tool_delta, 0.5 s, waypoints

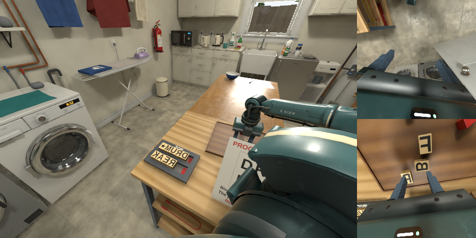R 299 462 448, 0 100 0, 92 0 -38, 52. L -459 144 51, 0 100 0, -77 0 -64, 110. Base. Head -40 36. Camera 532, 0 59 81, 100 0 0

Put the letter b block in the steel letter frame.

R516519507500500512500 L500500500 B500500500
